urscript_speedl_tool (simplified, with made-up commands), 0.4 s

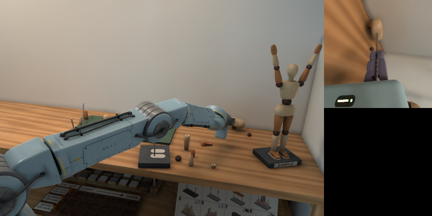R 303 449 1084, 53 37 76, 19 -93 32, 3. Camera 541, 1 34 94, 100 -2 0

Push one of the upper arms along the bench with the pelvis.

speedl(in_tool([-0.042, 0.003, 0.006, 0.00, -0.07, -0.24]), a=5)
rq_move(255)
